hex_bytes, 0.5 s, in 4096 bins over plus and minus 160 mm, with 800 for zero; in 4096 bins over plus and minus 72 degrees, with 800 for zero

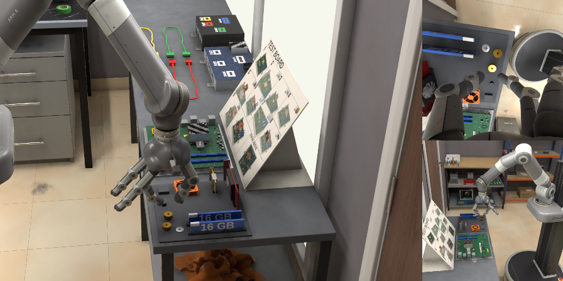R -80 1033 1411, 0 100 0, -97 0 -23, 26, tips 0 -30 176, 30 122 159, 0 20 177, -30 124 157. Camera 1106, 1 52 85, 100 -3 0

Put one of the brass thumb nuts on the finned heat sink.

81480780D800800800D1980080480480080780480083280E80080F7F3
